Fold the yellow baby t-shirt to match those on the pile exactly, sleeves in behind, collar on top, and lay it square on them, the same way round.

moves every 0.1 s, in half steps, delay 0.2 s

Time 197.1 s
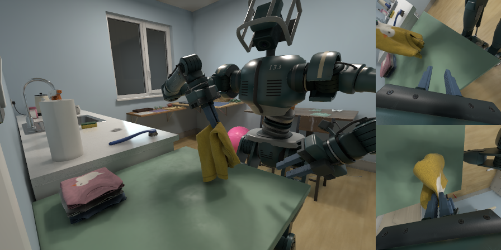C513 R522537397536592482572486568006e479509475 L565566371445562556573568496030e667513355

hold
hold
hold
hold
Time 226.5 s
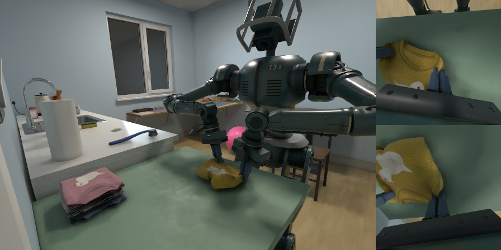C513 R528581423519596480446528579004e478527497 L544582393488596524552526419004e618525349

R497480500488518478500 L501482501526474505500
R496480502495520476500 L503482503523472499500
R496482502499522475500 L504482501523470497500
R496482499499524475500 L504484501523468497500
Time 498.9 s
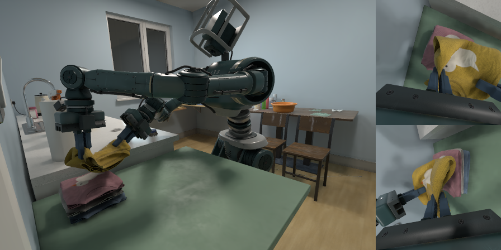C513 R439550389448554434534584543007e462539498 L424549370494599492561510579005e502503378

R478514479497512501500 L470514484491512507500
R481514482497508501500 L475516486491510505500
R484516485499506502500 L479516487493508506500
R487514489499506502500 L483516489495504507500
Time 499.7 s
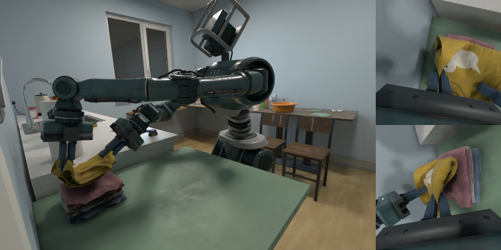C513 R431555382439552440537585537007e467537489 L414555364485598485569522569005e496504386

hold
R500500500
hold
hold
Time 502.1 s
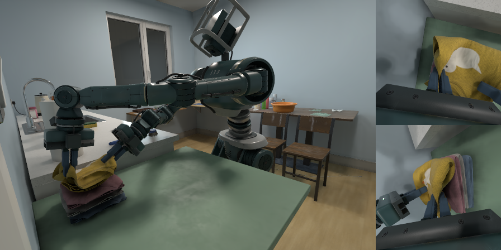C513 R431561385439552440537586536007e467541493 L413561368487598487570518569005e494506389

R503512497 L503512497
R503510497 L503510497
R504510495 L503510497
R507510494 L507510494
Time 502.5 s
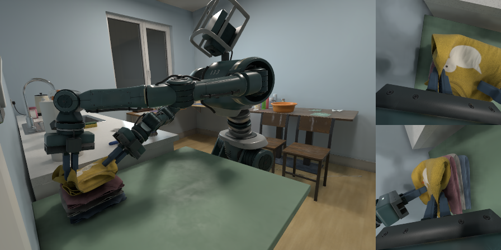C513 R431564385439551440537586536007e467542493 L414564368488599488570517569005e494507391

R509510493 L508510490
R507508492 L507508492
R507506494 L507504494
R504502495 L504502495
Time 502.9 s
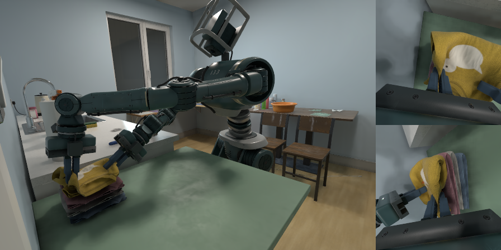C513 R433566384439551440537586536007e469543492 L415566366487598488570517569005e495508389

R503502497 L501502496
hold
hold
hold
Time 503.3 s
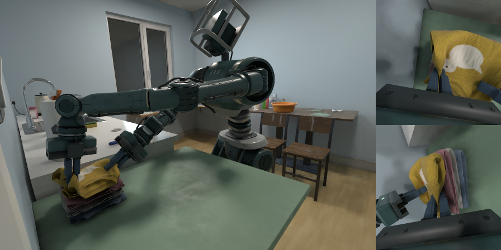C513 R433566383439552440537586536007e470543491 L416566365487599488570517569005e496509387

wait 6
L500502500
R497502501
R497504501 L500506500
R497506501 L499508502501500498500
R497508501 L499510502
R497508501 L497510501503500499500
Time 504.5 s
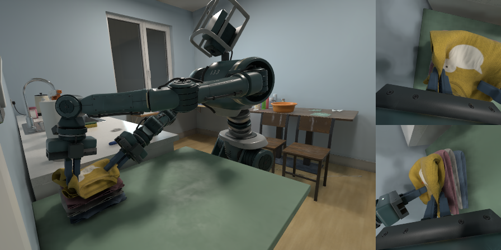C513 R433567383439551440537586536007e470543491 L416567365488599488570517569005e496509387

R497508501 L498510499
R498508499 L497510501
R500500500 L500500500
hold
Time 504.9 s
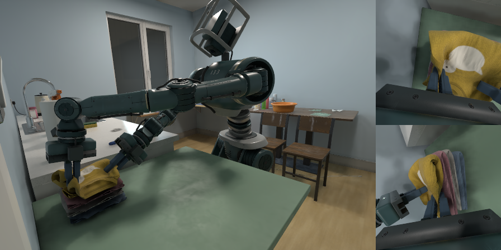C513 R433568383439551440537586536007e470543491 L415568366488599489570516569005e494509390

hold
hold
hold
hold
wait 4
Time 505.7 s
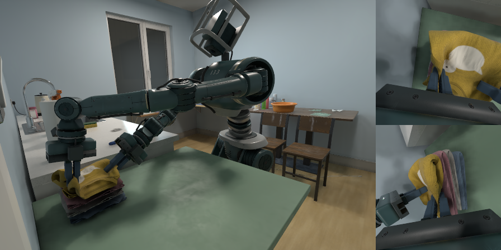C513 R433568383439551440537586536007e470543491 L415568366488599489570516569005e494509390

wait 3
R498498499502500501507
R497496497502500501512
R497496497500500500500
R498498499
R498498499
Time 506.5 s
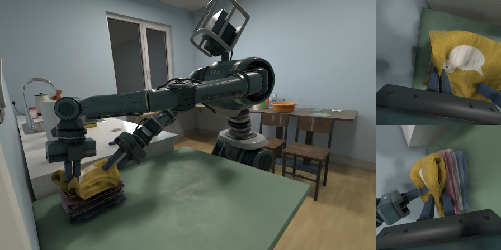C513 R432567383439552440536586537019e470543490 L415568366488599489570516569005e494509390

hold
hold
R502500501
R505500504
R508500507
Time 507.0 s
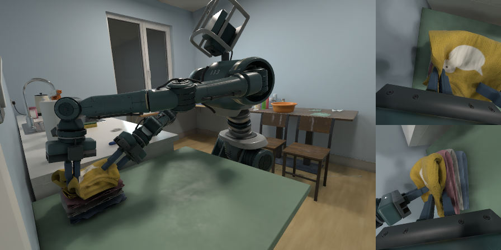C513 R432567382439551440536586536019e470542491 L415568366488599489570516569005e495509390

R509500510
R512500513
R516498515
R518498516
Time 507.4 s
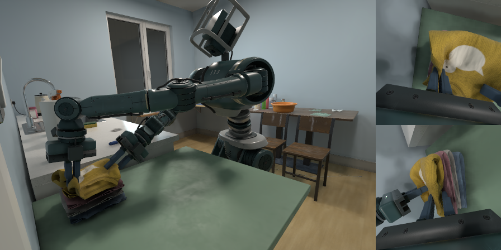C513 R434567384439551440536586536019e469543492 L415568366488599489570516569005e495509390

R518498516
R517498517
R517494517
R514494518
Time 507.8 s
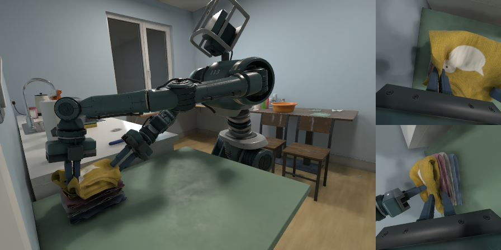C513 R438566387439551440536586536019e469546495 L415568366488599489570516569005e495509390

R512496520503498499500
R512496520503496497500
R509496521506496496500
R509494521504496495500
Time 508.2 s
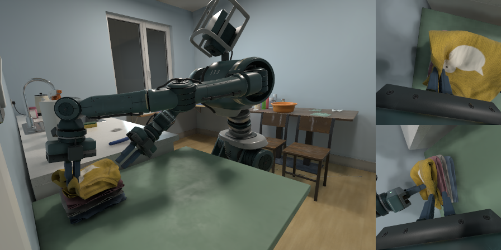C513 R441565391440552440536585537019e468547498 L415568366488599489570516569005e495509390

R509492521503498497500
R509494521503498497500
R509494521503496497500
R506494522504496495500
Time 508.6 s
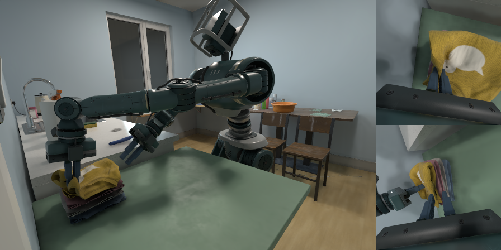C513 R443564396442555440538583540019e466548502 L415568366488599489570516569005e494509390

R506492522506496496500
R506490522
R504490523503498497500
R504490523504496495500
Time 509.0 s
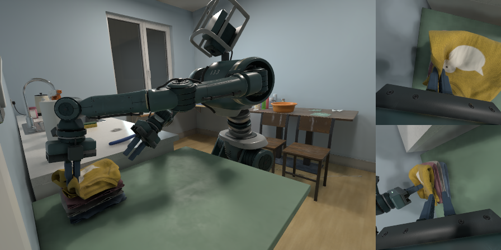C513 R444562401446559440539581544019e464548505 L415568366488599489570516569005e494509390

R501490524503496497500
R502490522503496497500
R502492522503498497500
R501492520503498497500
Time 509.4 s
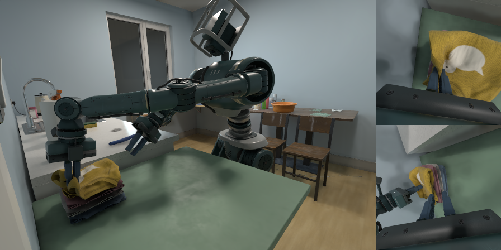C513 R445560406448561440540579547019e462547509 L415568366488599489570516569005e494509390

R499494514503498497500
R497494512
R499496508
R500498504
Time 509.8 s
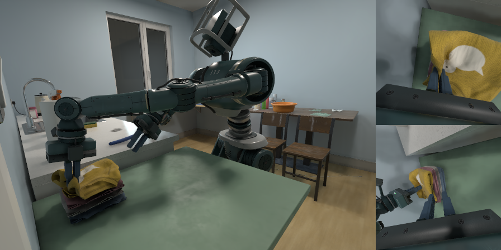C513 R445558409451564441540577549019e461547512 L415568366488599489570516569005e494509390

hold
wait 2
L497498497497498501510
L495494496494498504515
L493494495494500504500
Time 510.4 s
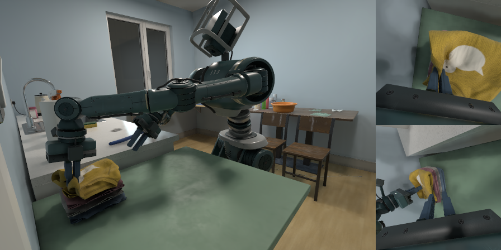C513 R445558410451564441541577549019e460547513 L415568366488599489570516569005e494509390

L494496493494500504509
L492496493493500506500
L495494491493500506508
L495494491495500507500
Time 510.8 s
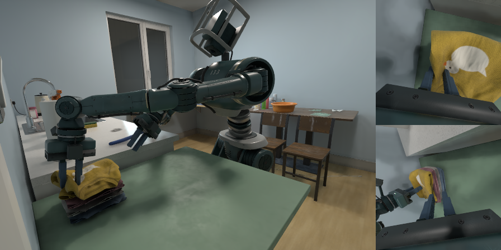C513 R445558410451564441541577549019e460547513 L414567365486598486569520569028e495509388

L494494493496500505506
L493496495494500504500
L495496496494500504500
hold
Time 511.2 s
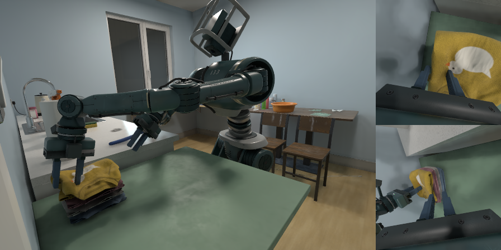C513 R445558410451564441541577549019e460547513 L413566363482597482568526568042e497509385

L501498498499500502500
L500498500
L498494499
L500488500
